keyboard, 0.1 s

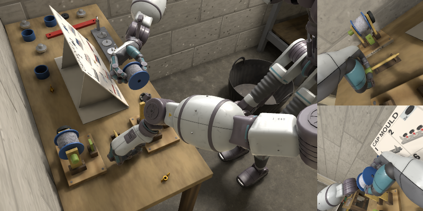R -62 730 762, 46 0 -89, -89 1 -46, 53, tips 20 22 152, 30 96 154, 5 93 154. L -79 923 532, 0 100 0, 89 0 47, 5, tips 24 -39 132, 27 -74 135, 9 -54 84. Base. Camera 933, 3 76 64, 100 -3 0

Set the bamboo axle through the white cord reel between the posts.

R> x15 L> r1 w1 x5
